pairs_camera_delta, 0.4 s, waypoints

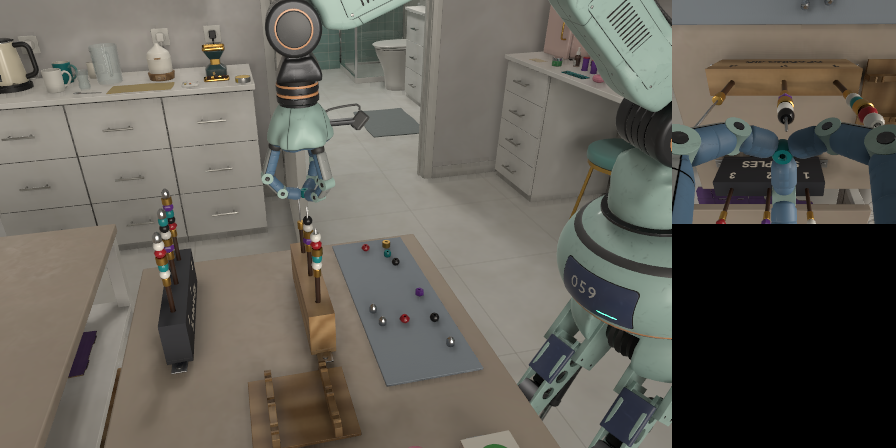R -48 -41 799, 3 87 48, -32 47 -82, 9, tips 0 -13 131, 11 6 131, -11 6 131. Base. Camera 562, -3 -88 -48

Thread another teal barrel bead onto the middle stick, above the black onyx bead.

position x=+1 y=+4 z=+0 rotation rx=-0.5 ry=-0.3 rz=+0.6 grip=-9 thumb thumb_x=+0 thumb_y=+4 thumb_z=-3 index index_x=-6 index_y=-3 index_z=-4 middle middle_x=+6 middle_y=-4 middle_z=-4
